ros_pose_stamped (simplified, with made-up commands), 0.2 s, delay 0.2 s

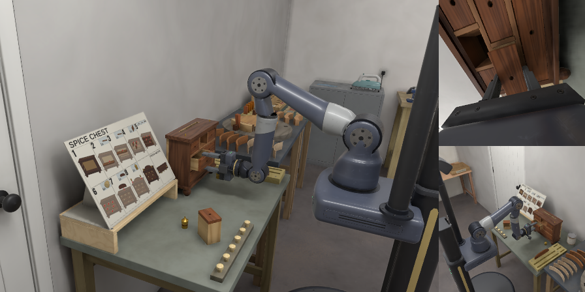R 618 -35 139, 100 -1 0, 0 0 -100, 47. Base. Camera 103 1152 685, 34 -88 -35, -92 -38 5
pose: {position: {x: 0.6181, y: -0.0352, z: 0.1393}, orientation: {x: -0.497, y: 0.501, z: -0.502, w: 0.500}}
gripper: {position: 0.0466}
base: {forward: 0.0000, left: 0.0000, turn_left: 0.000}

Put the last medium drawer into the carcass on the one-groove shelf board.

pose: {position: {x: 0.6311, y: -0.0355, z: 0.1395}, orientation: {x: -0.497, y: 0.501, z: -0.502, w: 0.500}}
gripper: {position: 0.0567}
base: {forward: 0.0001, left: 0.0000, turn_left: 0.000}
